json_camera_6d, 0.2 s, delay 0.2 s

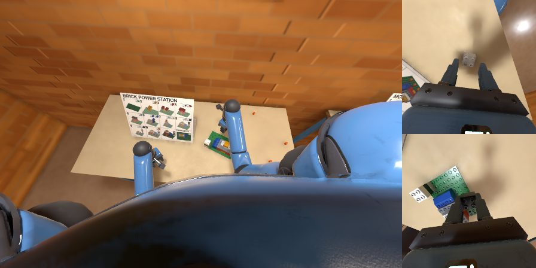R 148 -33 842, 0 43 90, 71 -64 30, 30. L -257 164 793, 0 43 90, -75 60 -28, 47. Base. Camera 1582, 0 -43 -90
{"right": {"position": [0.148, -0.033, 0.842], "rotation": [-0.708, -0.637, 0.305, 0.706, -0.641, 0.302], "gripper": 0.030}, "left": {"position": [-0.257, 0.164, 0.793], "rotation": [0.660, 0.678, -0.324, -0.751, 0.596, -0.284], "gripper": 0.047}, "base": [0.000, 0.000, 0.000]}

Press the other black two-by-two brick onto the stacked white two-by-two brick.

{"right": {"position": [0.068, 0.014, 0.812], "rotation": [-0.846, -0.482, 0.229, 0.534, -0.763, 0.365], "gripper": 0.001}, "left": {"position": [-0.257, 0.164, 0.793], "rotation": [0.660, 0.678, -0.324, -0.751, 0.596, -0.284], "gripper": 0.047}, "base": [0.000, 0.000, 0.000]}
